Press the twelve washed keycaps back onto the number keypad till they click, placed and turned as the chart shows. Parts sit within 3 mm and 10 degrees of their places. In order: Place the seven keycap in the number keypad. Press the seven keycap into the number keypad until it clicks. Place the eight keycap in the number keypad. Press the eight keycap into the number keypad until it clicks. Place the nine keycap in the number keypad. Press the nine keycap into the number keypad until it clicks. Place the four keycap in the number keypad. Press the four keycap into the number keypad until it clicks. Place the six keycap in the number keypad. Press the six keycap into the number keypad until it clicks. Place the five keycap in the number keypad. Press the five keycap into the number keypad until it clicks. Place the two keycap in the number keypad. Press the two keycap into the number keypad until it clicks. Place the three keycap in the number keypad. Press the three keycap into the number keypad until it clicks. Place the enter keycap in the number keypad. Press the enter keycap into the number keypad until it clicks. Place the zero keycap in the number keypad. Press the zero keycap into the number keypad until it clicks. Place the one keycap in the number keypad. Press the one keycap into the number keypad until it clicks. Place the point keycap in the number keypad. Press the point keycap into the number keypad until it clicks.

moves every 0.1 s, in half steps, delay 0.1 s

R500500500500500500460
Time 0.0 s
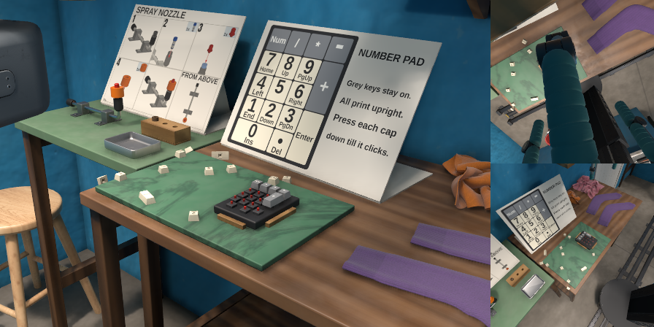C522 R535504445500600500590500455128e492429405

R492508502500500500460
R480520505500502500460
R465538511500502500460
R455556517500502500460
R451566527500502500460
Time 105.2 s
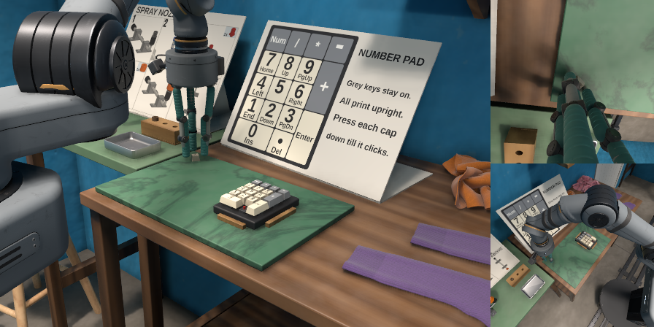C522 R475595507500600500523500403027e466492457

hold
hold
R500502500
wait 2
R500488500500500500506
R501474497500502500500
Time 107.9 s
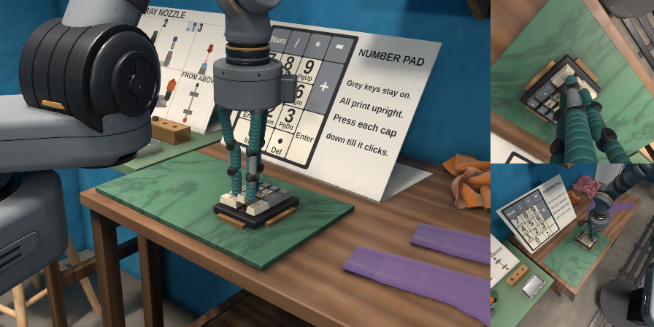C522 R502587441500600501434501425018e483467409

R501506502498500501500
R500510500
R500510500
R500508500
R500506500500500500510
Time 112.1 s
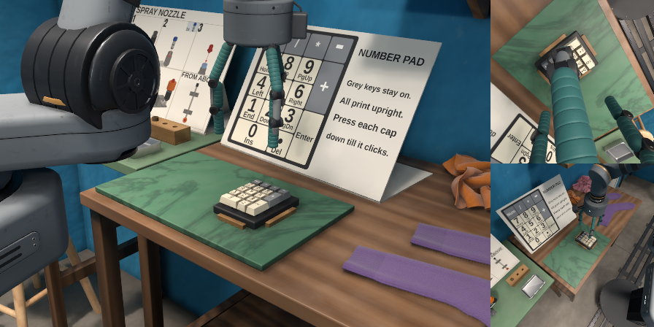C522 R506565448500600501442501418100e479462404

hold
hold
hold
hold
hold
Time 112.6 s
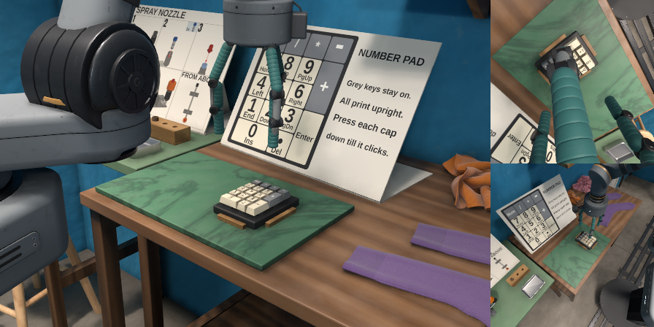C522 R506565448500600501442501418100e478462404

hold
hold
hold
hold
hold
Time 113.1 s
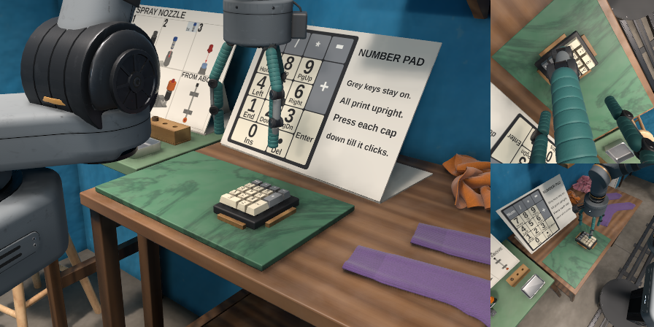C522 R506565448500600501442501418100e478462404

done
